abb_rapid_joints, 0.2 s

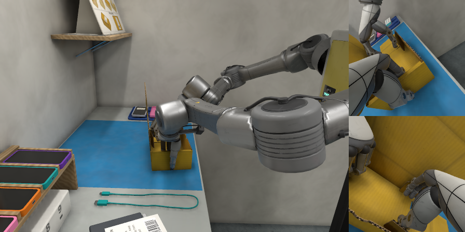R joints 46 51 -62 114 29 -70 68, 651 -178 894, 3 1 -100, 99 12 3, 48, tips 14 22 133, 24 85 135, 6 88 135, -11 93 131. L joints 70 37 -78 94 88 -47 -20, 629 -10 873, 0 5 -100, -6 100 5, 4, tips 17 -39 134, 24 -59 135, 6 -58 134, -11 -57 132. Torso joints 745. Base. Camera 633 732 1316, -1 -94 -34, -100 0 3
T_ROB_R: MoveAbsJ [46.1,51.1,-61.8,114.3,28.6,-70.2,68.1], vmax, fine, tool0;
T_ROB_R: g_MoveTo 48.1;
T_ROB_R: Set_thumb [14.0,22.3,133.5];
T_ROB_R: Set_index [24.2,85.3,135.0];
T_ROB_R: Set_middle [6.5,87.8,135.0];
T_ROB_R: Set_ring [-11.3,92.9,131.2];
T_ROB_L: MoveAbsJ [70.0,36.6,-77.8,94.2,87.5,-47.2,-19.7], vmax, fine, tool0;
T_ROB_L: g_MoveTo 3.5;
T_ROB_L: Set_thumb [16.6,-38.6,133.8];
T_ROB_L: Set_index [24.4,-58.6,135.0];
T_ROB_L: Set_middle [6.5,-58.0,134.0];
T_ROB_L: Set_ring [-10.9,-57.0,132.1];
Set_torso [745.2];
Set_base [0.0,0.0,0.0];

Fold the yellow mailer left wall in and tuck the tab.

T_ROB_R: MoveAbsJ [45.5,52.9,-61.1,114.1,29.5,-68.6,66.9], vmax, fine, tool0;
T_ROB_R: g_MoveTo 58.4;
T_ROB_R: Set_thumb [12.0,14.3,133.5];
T_ROB_R: Set_index [24.9,88.9,135.0];
T_ROB_R: Set_middle [6.9,90.0,134.7];
T_ROB_R: Set_ring [-11.4,92.7,131.2];
T_ROB_L: MoveAbsJ [69.9,36.4,-77.9,94.0,87.6,-47.2,-20.0], vmax, fine, tool0;
T_ROB_L: g_MoveTo 0.0;
T_ROB_L: Set_thumb [20.6,-68.5,120.8];
T_ROB_L: Set_index [21.6,-41.9,127.2];
T_ROB_L: Set_middle [5.9,-51.6,131.1];
T_ROB_L: Set_ring [-11.6,-53.2,130.5];
Set_base [0.0,0.1,0.0];
